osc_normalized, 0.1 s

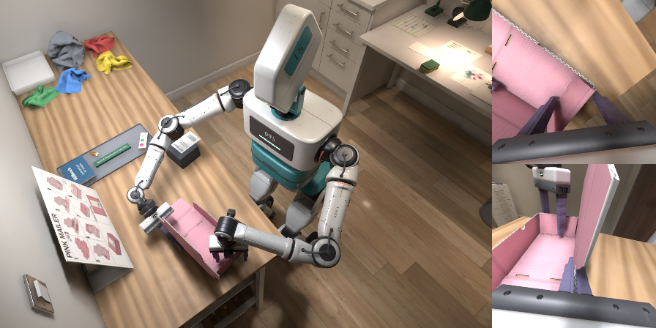R 576 -51 28, -4 88 -47, 100 3 -4, 3. L 480 118 29, 0 0 -100, -72 69 0, 90. Base. Camera 702 454 1157, -41 -43 -81, -70 72 -3

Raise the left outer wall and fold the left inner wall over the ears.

[0.000, 0.000, 0.000, 0.000, 0.000, 0.000, 1.00, 0.036, 0.003, -0.007, 0.041, 0.001, -0.320, 0.22, 0.000, 0.000, 0.000]
